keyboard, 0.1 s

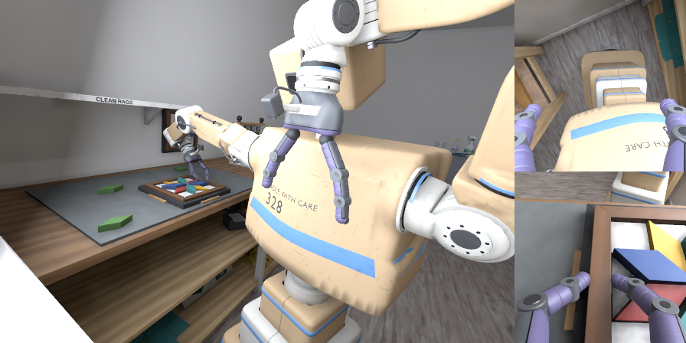R -211 321 1046, 59 72 -37, -53 0 -85, 21, tips 0 -19 146, 0 18 146. L 78 112 341, 0 100 0, -63 0 78, 126, tips 0 75 146, 0 -74 147. Base. Camera 1145, 3 24 97, 99 -11 0

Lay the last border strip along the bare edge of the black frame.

R> r1 z7 thumb 0 -3 0 index 0 3 0
